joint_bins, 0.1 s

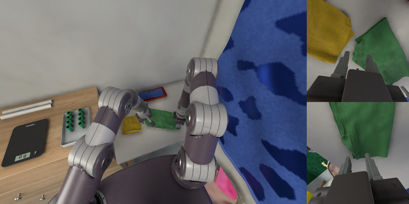R joints 26 31 34 109 0 2 -84, 347 -327 60, 6 -3 -100, 85 -53 6, 38. L joints -40 64 -5 94 -1 15 50, 445 -132 57, 17 -13 -98, 14 -98 15, 43. Torso joints 733. Base. Head -20 52. Camera 13 -28 825, 58 -21 -79, -34 -94 0

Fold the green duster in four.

128 128 128 128 127 128 129 102 128 128 128 128 128 128 128 118 128 128 128 128 128 128
